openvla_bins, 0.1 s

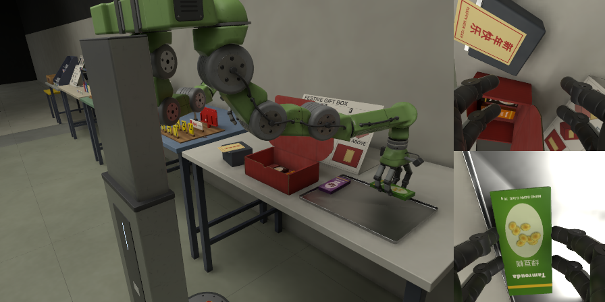R 562 125 1084, 7 93 36, -88 23 -41, 51, tips 18 -38 146, 18 29 146, -18 31 146, -18 -36 146. L 76 -151 1494, 31 94 15, 62 -32 72, 66, tips 18 41 146, 18 -41 147, -18 -41 147, -18 41 147. Base. Camera 598, -7 -93 -36

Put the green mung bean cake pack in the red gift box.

114 122 132 130 149 135 72 128 128 128 128 128 128 128 128 128 128 128 128 128 128 128 128 128 128 134 128 128 128 128 128 128 128 128 128 128 128 128 128 128 128
